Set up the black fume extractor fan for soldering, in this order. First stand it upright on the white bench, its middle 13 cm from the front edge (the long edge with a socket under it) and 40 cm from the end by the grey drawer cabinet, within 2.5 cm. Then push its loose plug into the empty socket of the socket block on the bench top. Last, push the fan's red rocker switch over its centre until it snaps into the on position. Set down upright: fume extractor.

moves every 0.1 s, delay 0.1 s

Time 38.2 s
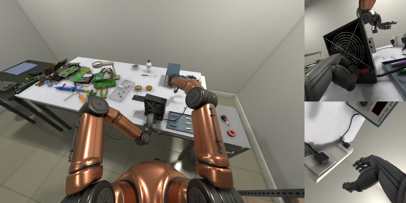C548 R580622408593530481518507598051t512507605i518571606m503571605r489571602e548576322 L506656354555563555523552417000t517463567i515459605m505464563r491466556e433588319

hold
hold
hold
hold
Li504516492
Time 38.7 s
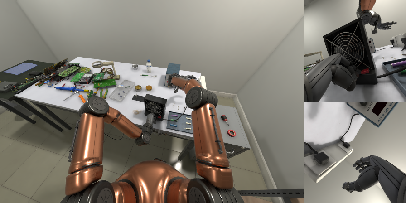C548 R580622408593530481518507598051t512507605i518571606m503571605r489571602e548576322 L506656354555563555523552417000t517463567i515461604m505464563r491466556e433588319

hold
hold
hold
Li503515493
hold
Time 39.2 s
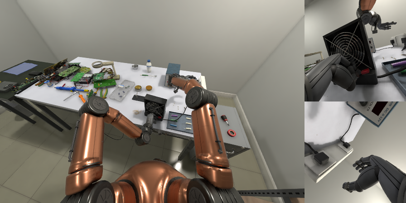C548 R580622408593530481518507598051t512507605i518571606m503571605r489571602e548576322 L506656354555563555523552417000t517463567i515461604m505464563r491466556e433588319

Li503514493
hold
hold
hold
Li503513494
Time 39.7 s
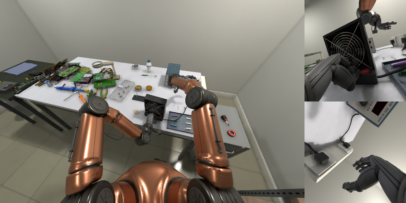C548 R580622408593530481518507598051t512507605i518571606m503571605r489571602e548576322 L506656354555563555523552417000t517463567i515461604m505464563r491466556e433588319

hold
hold
Li503513494
hold
Li503512494
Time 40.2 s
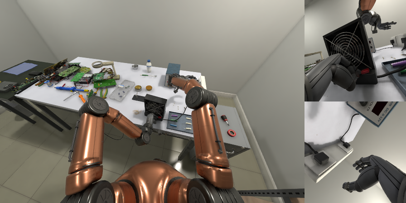C548 R580622408593530481518507598051t512507605i518571606m503571605r489571602e548576322 L506656354555563555523552417000t517463567i515461604m505464563r491466556e433588319

hold
Li503512495
hold
hold
hold
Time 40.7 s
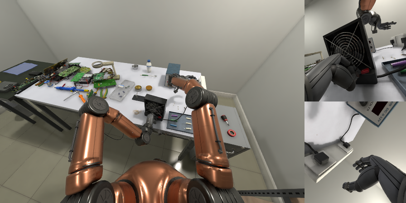C548 R580622408593530481518507598051t512507605i518571606m503571605r489571602e548576322 L506656354555563555523552417000t517463567i515461604m505464563r491466556e433588319

Li503513494
hold
hold
Li502511495
hold
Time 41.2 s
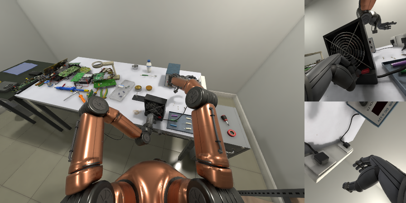C548 R580622408593530481518507598051t512507605i518571606m503571605r489571602e548576322 L506656354555563555523552417000t517463567i515461604m505464563r491466556e433588319

hold
Li502510495
Li501510496
hold
hold
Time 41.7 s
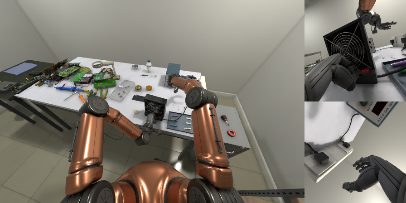C548 R580622408593530481518507598051t512507605i518571606m503571605r489571602e548576322 L506656354555563555523552417000t517463567i515460605m505464563r491466556e433588319

hold
hold
hold
hold
hold
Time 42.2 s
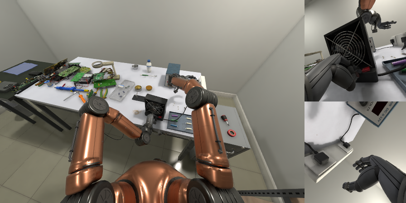C548 R580622408593530481518507598051t512507605i518571606m503571605r489571602e548576322 L506656354555564554523551417000t517463567i518460605m505464563r491466556e433588319

hold
Li499511495
hold
hold
Li502512495
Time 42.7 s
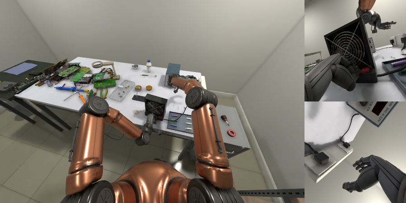C548 R580622408593530481518507598051t512507605i518571606m503571605r489571602e548576322 L506656354555563554523551417000t517463567i515459605m505464563r491466556e433588319

hold
R500500500
hold
hold
hold
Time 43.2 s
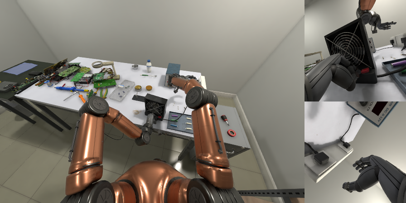C548 R580622408593530481518507598051t512507605i518571606m503571605r489571602e548576322 L506656354555563554523552417000t517463567i514460605m505464563r491466556e433588319

hold
hold
hold
hold
Li502511496
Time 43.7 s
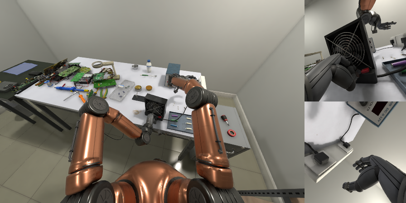C548 R580622408593530481518507598051t512507605i518571606m503571605r489571602e548576322 L506656354555563555523552417000t517463567i514460605m505464563r491466556e433588319

hold
hold
Li502511495
hold
hold
